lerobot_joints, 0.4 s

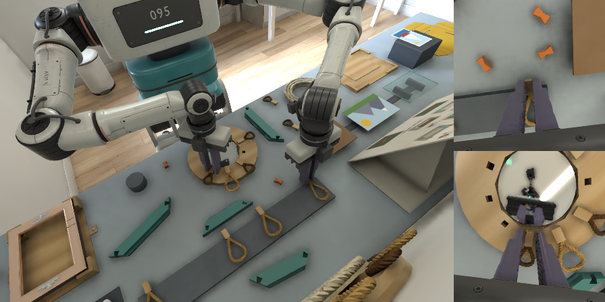R joints 78 15 -92 103 -105 90 -46, 385 -14 829, 5 -5 -100, 70 71 0, 21. L joints 84 38 -97 86 -97 77 -121, 534 213 825, 7 1 -100, -17 99 0, 11. Torso joints 343. Base. Camera 786 -62 1420, -59 15 -79, 39 92 -11
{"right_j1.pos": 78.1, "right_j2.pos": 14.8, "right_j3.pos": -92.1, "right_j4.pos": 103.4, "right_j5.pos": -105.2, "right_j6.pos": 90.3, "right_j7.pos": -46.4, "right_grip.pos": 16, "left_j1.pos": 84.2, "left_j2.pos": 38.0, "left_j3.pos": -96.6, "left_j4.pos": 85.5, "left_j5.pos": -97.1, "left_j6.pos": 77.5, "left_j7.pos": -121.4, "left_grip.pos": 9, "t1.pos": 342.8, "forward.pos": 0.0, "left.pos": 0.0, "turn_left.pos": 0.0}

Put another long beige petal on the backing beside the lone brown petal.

{"right_j1.pos": 81.8, "right_j2.pos": 15.1, "right_j3.pos": -89.2, "right_j4.pos": 102.7, "right_j5.pos": -101.1, "right_j6.pos": 92.8, "right_j7.pos": -51.5, "right_grip.pos": 21, "left_j1.pos": 87.5, "left_j2.pos": 39.3, "left_j3.pos": -95.0, "left_j4.pos": 89.6, "left_j5.pos": -95.4, "left_j6.pos": 81.8, "left_j7.pos": -115.2, "left_grip.pos": 6, "t1.pos": 342.8, "forward.pos": 0.2, "left.pos": 0.0, "turn_left.pos": 0.0}
